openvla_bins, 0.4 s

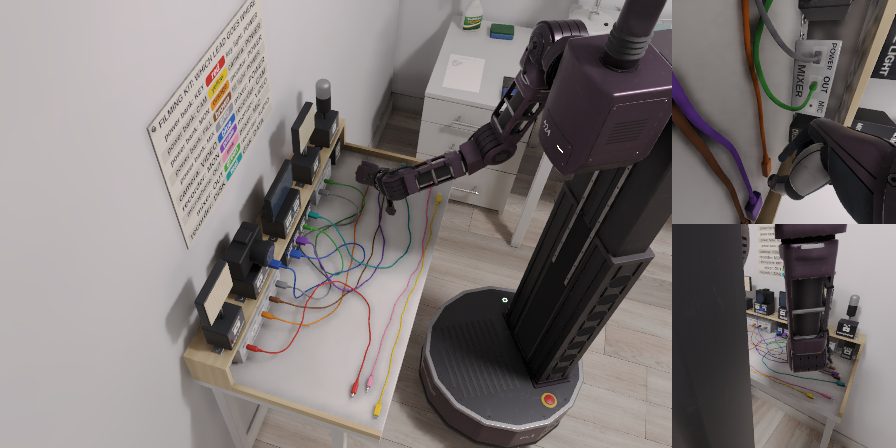R 101 -141 1700, 24 -20 95, -96 -21 19, 10, tips 12 23 104, 13 55 105, 5 36 62, -8 34 55, -18 33 50. Base. Camera 2048, 0 -62 -78

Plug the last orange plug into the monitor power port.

128 134 136 129 128 128 31 128 128 128 128 128 128 128 128 128 128 128 128 128 128 128 128 128 128
